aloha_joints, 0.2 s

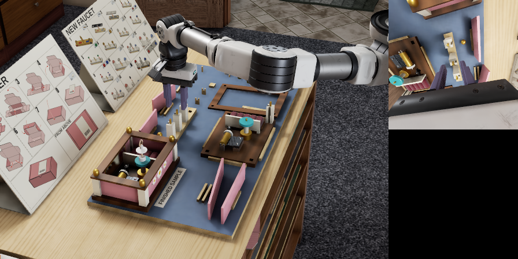R joints -65 104 97 94 -104 -82 -127, 753 172 114, 0 -1 -100, 98 19 0, 33. Torso joints 655. Base. Camera -72 1401 1060, 44 -69 -57, -86 -52 -2
[-1.139, 1.814, 1.695, 1.635, -1.817, -1.433, -2.221, 0.30, 0.655, 0.000, 0.000, 0.000]

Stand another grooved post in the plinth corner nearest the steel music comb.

[-1.134, 1.804, 1.709, 1.639, -1.800, -1.426, -2.229, 0.30, 0.655, 0.000, 0.000, 0.000]
